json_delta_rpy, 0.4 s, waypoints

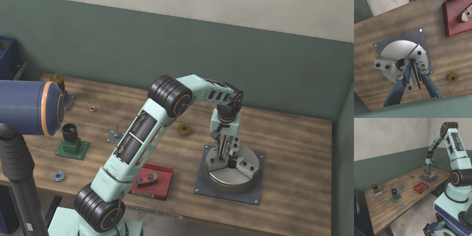R 493 -299 145, 0 0 -100, 6 100 0, 17. Base. Camera -752 -324 1592, 68 11 -72, 18 -98 3

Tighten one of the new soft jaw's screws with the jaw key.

{"arm": {"position": {"x": 23.7, "y": 18.9, "z": 26.3}, "rotation": {"roll": -0.3, "pitch": -0.5, "yaw": -0.1}}, "base": {"forward": -0.1, "left": -0.1, "turn_left": 0.0}}
